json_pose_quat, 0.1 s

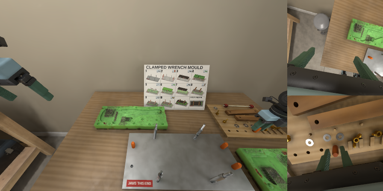R 475 -611 49, -1 -1 -100, 0 -100 1, 28. L 425 363 313, 22 1 -98, 1 -100 0, 110. Base. Head 0 40. Camera 195 0 511, 77 0 -64, 0 -100 0
{"right": {"position": [0.475, -0.611, 0.049], "rotation": [0.004, 1.000, 0.000, -0.003], "gripper": 0.028}, "left": {"position": [0.425, 0.363, 0.313], "rotation": [0.002, -0.994, -0.004, -0.109], "gripper": 0.110}, "base": [0.000, 0.000, 0.000], "head": [0.001, 0.700]}

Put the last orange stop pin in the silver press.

{"right": {"position": [0.475, -0.611, 0.050], "rotation": [0.004, 1.000, 0.004, -0.003], "gripper": 0.000}, "left": {"position": [0.424, 0.363, 0.313]}}
